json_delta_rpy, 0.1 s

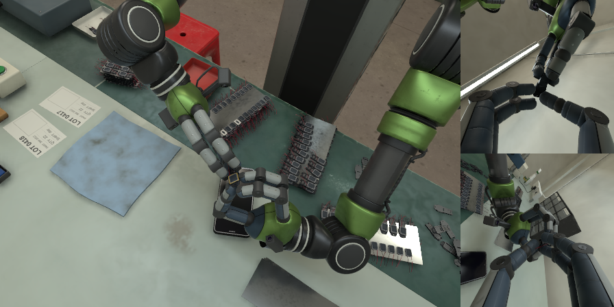R 419 42 213, 33 92 -22, 53 2 85, 2, tips 0 -6 147, 12 14 146, -12 11 147. L 447 70 233, 19 -61 77, 48 -63 -61, 4, tips 0 12 129, 12 -11 130, -12 -7 130. Camera 637 151 621, -49 -25 -84, -56 82 9

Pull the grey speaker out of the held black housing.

{"right": {"position": {"x": 0.6, "y": -0.2, "z": 0.3}, "grip": 0.00, "thumb": {"thumb_x": 0.0, "thumb_y": -1.4, "thumb_z": -1.4}, "index": {"index_x": 0.0, "index_y": -4.0, "index_z": 0.1}}, "left": {"grip": 0.00}}
